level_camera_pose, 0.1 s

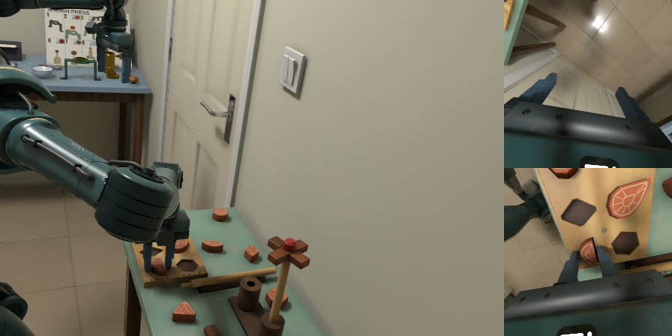R -109 634 823, 0 100 -1, 92 0 39, 34. L -348 371 1329, 0 100 0, -75 0 66, 110. Base. Camera 1465, 6 42 91, 99 -15 0
R473658456500600499592500539034 L413593582500600500425500566110 B500500500

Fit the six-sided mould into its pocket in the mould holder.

R473657456500600499592500539041
